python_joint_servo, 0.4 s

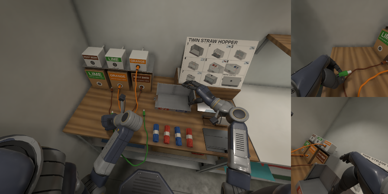R joints 62 22 -51 93 91 -57 -61, 544 -164 205, 48 57 -67, 53 42 74, 96, tips 15 -12 123, 21 106 124, 4 106 125, -13 107 122, -28 104 102. L joints -65 1 38 113 -54 -111 126, 391 241 114, 54 17 -83, 31 -95 0, 4, tips 16 -34 125, 15 -61 126, 7 -45 62, -10 -43 55, -22 -42 50. Torso joints 669. Base. Camera 108 10 675, 63 9 -77, 14 -99 0
right.servo_j([1.078, 0.384, -0.884, 1.615, 1.580, -0.999, -1.071])
right.gripper.move(0.096)
right.move_thumb(0.015, -0.012, 0.123)
right.move_index(0.021, 0.106, 0.124)
right.move_middle(0.004, 0.106, 0.125)
right.move_ring(-0.013, 0.107, 0.122)
right.move_little(-0.028, 0.104, 0.102)
left.servo_j([-1.132, 0.018, 0.658, 1.970, -0.934, -1.942, 2.191])
left.gripper.move(0.004)
left.move_thumb(0.016, -0.034, 0.125)
left.move_index(0.015, -0.061, 0.126)
left.move_middle(0.007, -0.045, 0.062)
left.move_ring(-0.010, -0.043, 0.055)
left.move_little(-0.022, -0.042, 0.050)
torso.move(0.669)
base.move(0.000, 0.000, 0.000)

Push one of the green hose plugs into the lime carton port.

left.servo_j([-1.098, -0.012, 0.680, 1.977, -0.906, -1.918, 2.191])
left.gripper.move(0.000)
left.move_thumb(0.017, -0.054, 0.117)
left.move_index(0.020, -0.040, 0.117)
left.move_ring(-0.010, -0.043, 0.056)
